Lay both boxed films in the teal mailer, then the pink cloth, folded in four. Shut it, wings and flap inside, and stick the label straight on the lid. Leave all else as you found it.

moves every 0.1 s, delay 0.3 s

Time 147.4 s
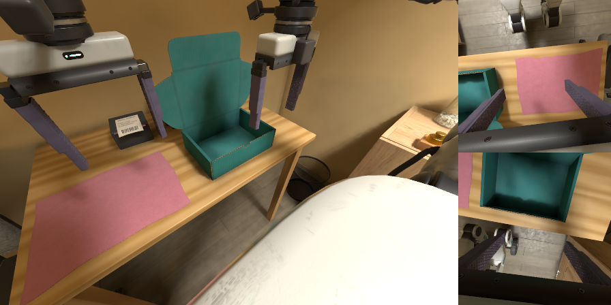C543 R529555342500600500578500563128e597497312 L452553309500600500422500437128e418498242 E461543

hold
R500498500 L500498500
R500494500e500494500 L500494500e500494500
R500488500e500488500 L500488500e500488500
R500483500e500483500 L500483500e500483500
R500479500e500480500 L500479500e501480500
R500475500e499478499 L500475500e501478500
R500477500e500479499 L500477500e501479500
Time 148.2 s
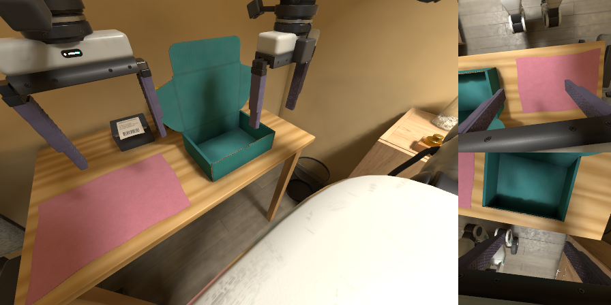C543 R529555342500600500578500563128e597497312 L452552309500600500422500437128e419497242 E461543

R500480500e500480500 L500480500e500480500
R500481500e500480500 L500481500e500480500
R500480500e500480500 L500480500e500480500
R500479500e500480500 L500480500e500480500
R500481500e500480500 L500481500e500480500
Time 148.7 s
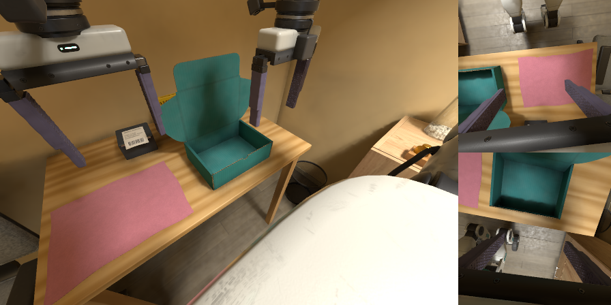C543 R529554342500600500578500563128e597497311 L452551309500600500422500437128e419497242 E461543

R500481500e500480500 L500481500e500480500
R500480500e500480500 L500480500e500480500
R500480500e500480500 L500480500e500480500
R500481500e500481500 L500481500e500481500
R500482500e500481500 L500482500e499482500
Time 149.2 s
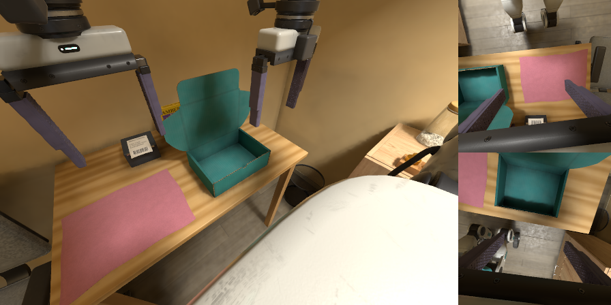C543 R529553342500600500578500563128e597497311 L452551309500600500422500437128e419497242 E461543

R500481500e500481500 L500480500e500481500
R500481500e500481500 L500480500e500480500
R500481500e500481500 L500481500e500480500
R500484500e501482501 L500484500e499482500
R500489500e501485502 L500489500e498485500
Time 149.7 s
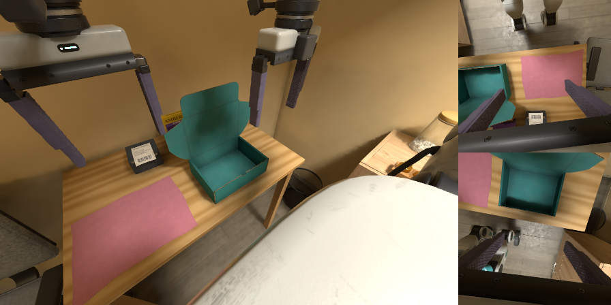C543 R529554342500600500578500563128e597497311 L452551309500600500422500437128e419497242 E461543

R500495500e501492501
hold
hold
hold
hold
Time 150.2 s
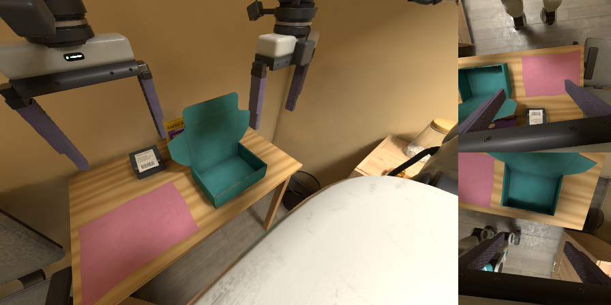C543 R529556342500600500578500563128e597498312 L452553309500600500422500437128e418498242 E461543

hold
L500499500
R502500500500501500500
R504500501500503501500
R506500501500504501500
R508500501499505502500e508504495
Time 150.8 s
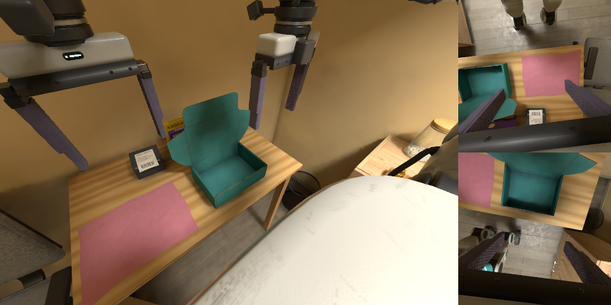C543 R529555342500600500578500562128e597498312 L452553309500600500422500437128e419498242 E461543

R509501501499507502500e510506494
R510502500499508503500e511509495
R511503500498508503500e512511495
R511504500498509503500e512512495
R510505499497510503500e513516496
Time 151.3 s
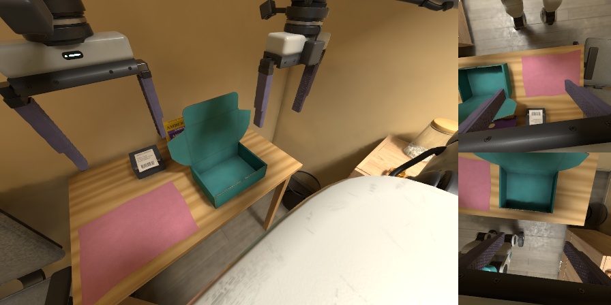C543 R534556342496600499585504553128e602502309 L452553309500600500422500437128e419498242 E461543

R509506497497510504500e513518496
R508508497496510504500e512520497
R506509496495509504500e510521499
R503510495495509504500e509523500
R499511494495508504500e507524502
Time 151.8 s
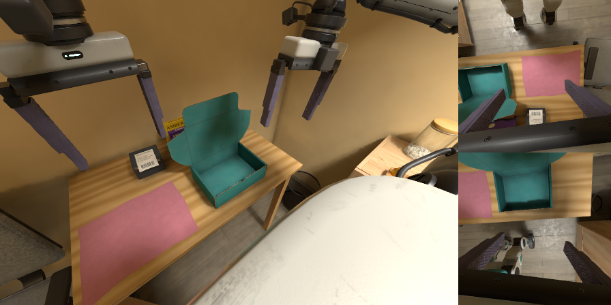C543 R539559341487599495592514536128e609511307 L452553309500600500422500437128e418498242 E461543

R496511493495507504500e503524505
R492511492494506504500e501525507
R489510491494505503500e498526510
R486509491495504502500e494524513
R484508491495502502500e491521515
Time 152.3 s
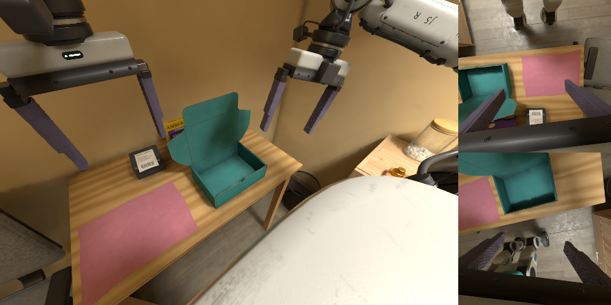C543 R537565338478597487595525520128e613525309 L452553309500600500422500437128e418498242 E461543

R482506491496501501500e488519516
R481504491497501500500e486516517
R481502490497500499500e484511517 Le500499500
R481501490498499498500e483507518
R480499490500499497500e480503519 Le501499500
